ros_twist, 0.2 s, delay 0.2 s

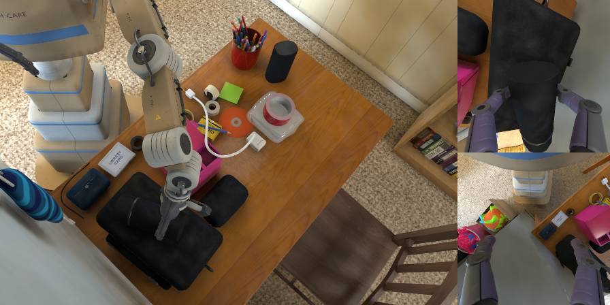R 282 37 434, 0 0 -100, 0 100 0, 126, tips 0 -74 146, 0 74 147. L 583 395 219, 26 -20 -95, 88 -36 31, 61, tips 0 40 146, 0 -38 146. Camera 795 447 1189, -38 11 -92, 5 99 10

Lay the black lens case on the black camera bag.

right_twist: {linear: {x: -0.001, y: -0.001, z: 0.000}, angular: {x: 0.00, y: 0.00, z: 0.00}}
right_gripper: {position: 0.126}
right_thumb: {thumb_x: 0.000, thumb_y: 0.000, thumb_z: 0.000}
right_index: {index_x: 0.000, index_y: 0.000, index_z: 0.000}
left_twist: {linear: {x: 0.003, y: -0.001, z: -0.005}, angular: {x: 0.00, y: 0.00, z: 0.00}}
left_gripper: {position: 0.046}
left_thumb: {thumb_x: 0.000, thumb_y: 0.000, thumb_z: 0.000}
left_index: {index_x: 0.000, index_y: 0.000, index_z: 0.000}
